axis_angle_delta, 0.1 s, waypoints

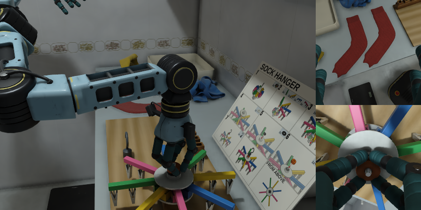R 302 -589 924, 0 0 -100, 99 12 0, 0, tips 19 -8 130, 19 9 129, -19 11 130, -19 -11 130. L 386 183 1204, 55 -41 -73, -67 -73 -9, 112, tips 19 66 131, 19 -66 131, -19 -66 131, -19 66 131. Base. Camera -55 -1053 1339, 51 75 -41, 83 -56 0

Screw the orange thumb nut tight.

right position: 0.0 -0.1 0.0; gripper: 1.3; thumb: -0.1 -1.1 0.1; index: 0.0 0.9 0.1; middle: 0.0 0.7 0.0; ring: 0.0 -0.7 0.0
left position: 0.0 0.0 0.0; rotation: -0.29 -0.95 -0.09 0.1
base: 0.0 0.0 0.0
